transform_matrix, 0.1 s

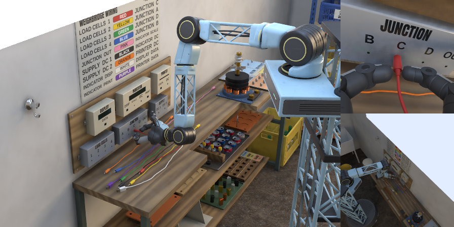R 707 -313 887, 78 -58 -26, -54 -82 21, 12, tips 0 -19 157, 30 121 160, 0 17 160, -30 122 160. Base. Camera 536 1766 2041, 1 -89 -45, -100 -1 1
matrix: 0.334 -0.536 0.775 0.707 0.023 -0.818 -0.575 -0.313 0.942 0.210 -0.261 0.887; gripper: 0.012; thumb: 0.000 -0.019 0.157; index: 0.030 0.121 0.160; middle: 0.000 0.017 0.160; ring: -0.030 0.122 0.160
base: 0.000 0.000 0.000

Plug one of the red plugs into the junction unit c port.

gripper: 0.011; thumb: 0.000 -0.019 0.158; index: 0.030 0.125 0.157; middle: 0.000 0.016 0.160; ring: -0.030 0.126 0.155
